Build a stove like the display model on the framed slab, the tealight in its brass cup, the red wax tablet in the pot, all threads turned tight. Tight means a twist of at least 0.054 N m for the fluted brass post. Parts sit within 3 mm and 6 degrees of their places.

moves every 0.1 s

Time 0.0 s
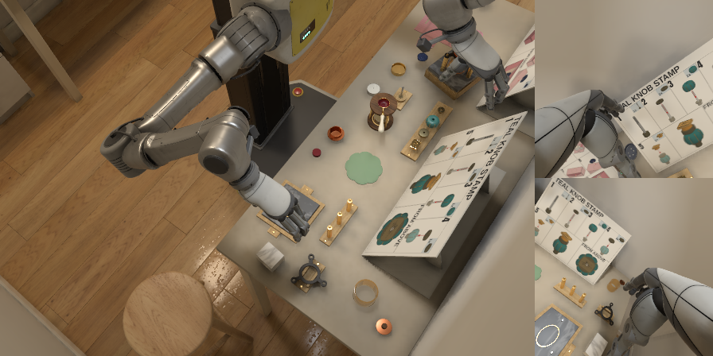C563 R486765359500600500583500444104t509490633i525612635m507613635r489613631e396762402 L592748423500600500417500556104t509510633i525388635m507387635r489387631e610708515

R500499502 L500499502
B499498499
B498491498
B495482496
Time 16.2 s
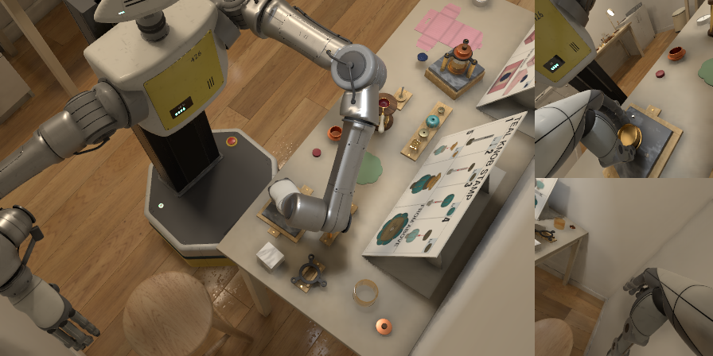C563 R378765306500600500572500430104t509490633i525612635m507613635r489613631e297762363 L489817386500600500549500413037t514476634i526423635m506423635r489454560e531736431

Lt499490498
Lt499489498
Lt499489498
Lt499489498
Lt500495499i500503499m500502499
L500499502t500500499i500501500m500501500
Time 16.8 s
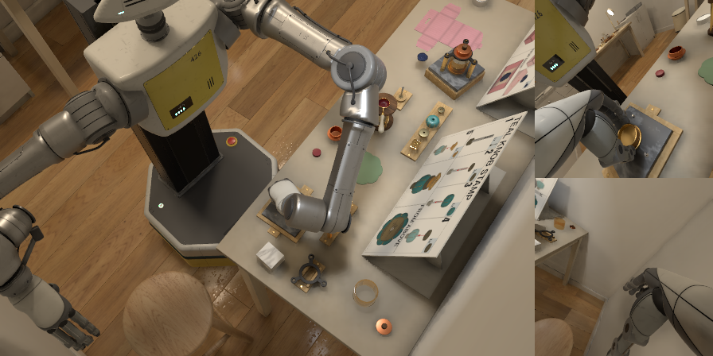C563 R378765306500600500572500430104t509490633i525612635m507613635r489613631e297762363 L489817386500600500549500413037t514477634i526423635m506424635r489454560e531736431

Lt500501500i500499500m500499500
hold
Lt500500501i500498500m500498500
Li500498500m500498500
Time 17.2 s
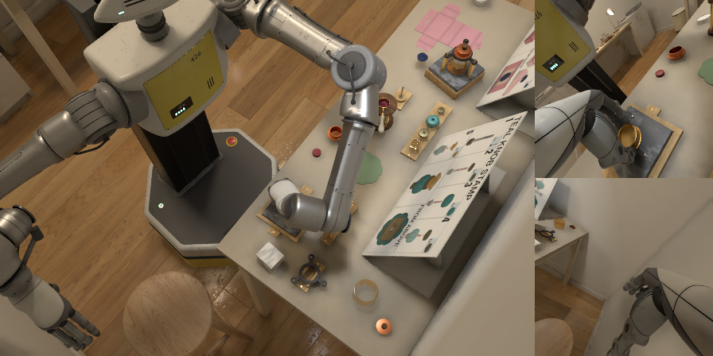C563 R378765306500600500572500430104t509490633i525612635m507613635r489613631e297762363 L489817386500600500549500413041t514479634i526422635m506422635r489454560e531736431

Lt499504500i500495500m500495500r500500501
Lt499507499i500493500m500492500r500502505
Li500494500r500501506
Lt500503500r500501506
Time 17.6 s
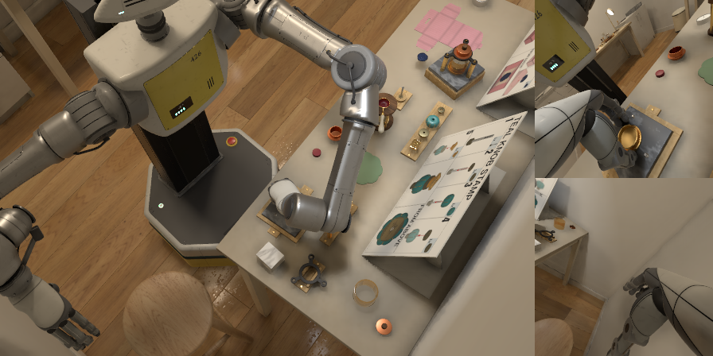C563 R378765306500600500572500430104t509490633i525612635m507613635r489613631e297762363 L489817386500600500549500413052t513484634i526416635m506416635r489455564e531736431

Lr500501506
L500495501i500499500
L500489501t500499500r500501503
L503482506m500499500
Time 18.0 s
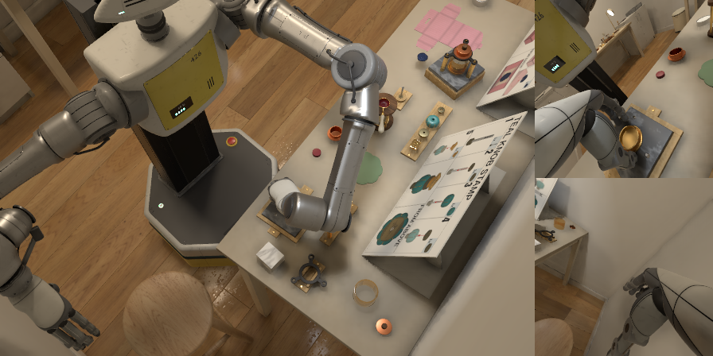C563 R378765306500600500572500430104t509490633i525612635m507613635r489613631e297762363 L489816386500600500549500413056t513486634i526414635m506414635r489456570e532734432

L509478515
L516478527
L524483538i499499500
L528488544
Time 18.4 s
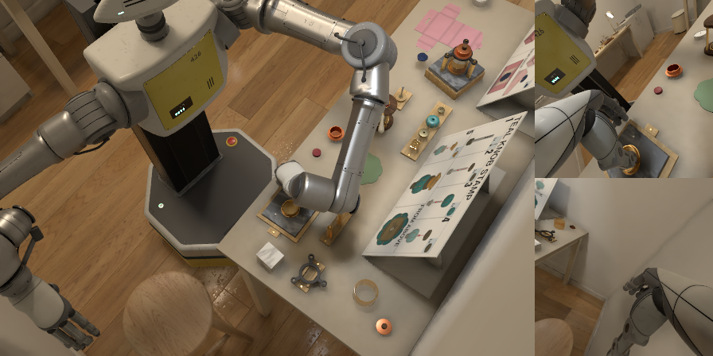C563 R378765306500600500572500430104t509490633i525612635m507613635r489613631e297762363 L496807395501600500549499413056t513485634i526413635m506413635r489457571e539728442

L530491546e524487544
L530492547e521488544
L530493547e519490546
L530493547e516491546
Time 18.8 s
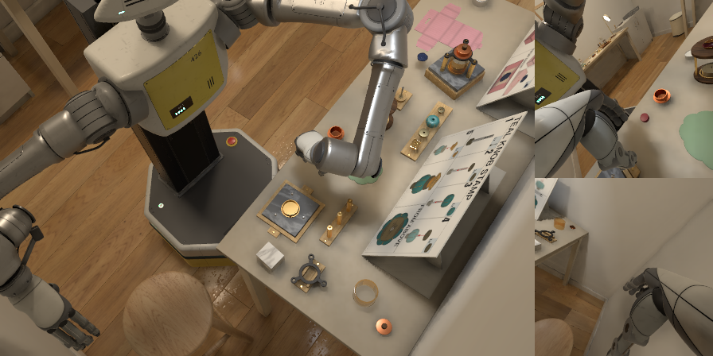C563 R378765306500600500572500430104t509490633i525612635m507613635r489613631e297762363 L507804412500600499549499413056t513485634i525413635m506413635r489457571e548722462

L530493547
L530492547
L530493547
L530493547
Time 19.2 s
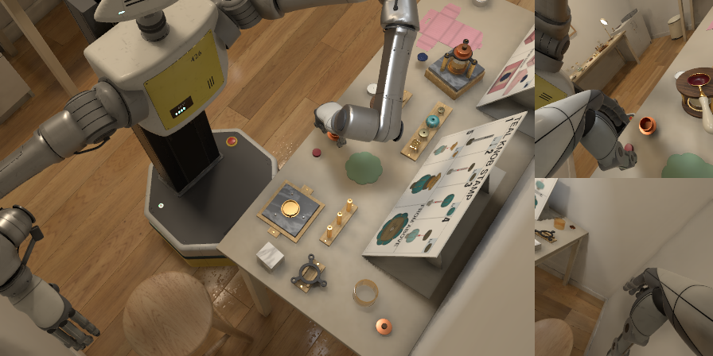C563 R378765306500600500572500430104t509490633i525612635m507613635r489613631e297762363 L520801431500600499549499413056t513485634i525413635m506413635r489457571e554719483

L530493547
L530493547e499493549
L530493547e496493548
L530493547e494496548
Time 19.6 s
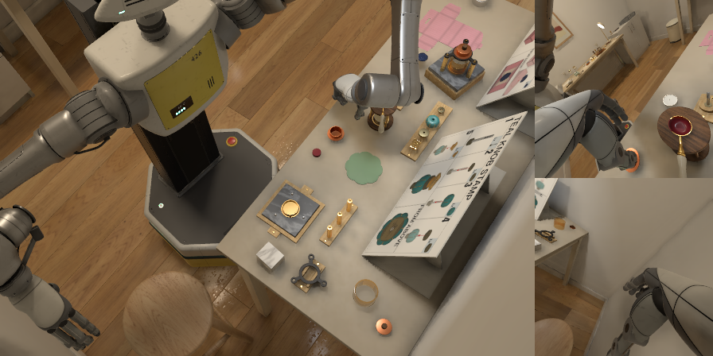C563 R378765306500600500572500430104t509490633i525612635m507613635r489613631e297762363 L534798453500600499549499413056t513485634i525413635m506413635r489457571e554716505

L530495547e493500546
L529500546501500500500e492501542
L528508543e492503536
L524519537
